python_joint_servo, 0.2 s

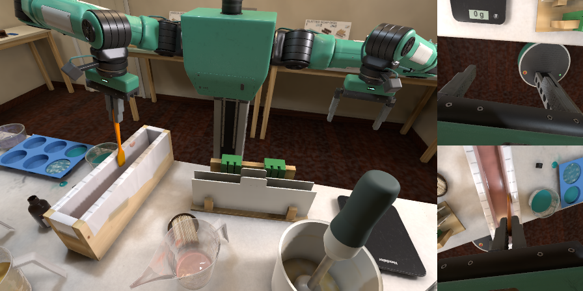R joints 115 42 -102 110 -77 97 -108, 532 -206 275, 3 -17 -98, -11 -98 17, 6. L joints 120 92 -100 134 -76 105 -142, 348 417 252, 0 0 -100, -10 -99 0, 110. Torso joints 710. Base. Camera 971 159 582, -77 -16 -61, -22 98 2
right.servo_j([2.005, 0.728, -1.785, 1.922, -1.344, 1.684, -1.887])
right.gripper.move(0.006)
left.servo_j([2.102, 1.610, -1.742, 2.346, -1.327, 1.836, -2.476])
left.gripper.move(0.110)
torso.move(0.710)
base.move(0.000, 0.000, 0.000)

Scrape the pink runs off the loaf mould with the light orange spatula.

right.servo_j([2.045, 0.749, -1.784, 2.044, -1.287, 1.700, -1.791])
right.gripper.move(0.000)
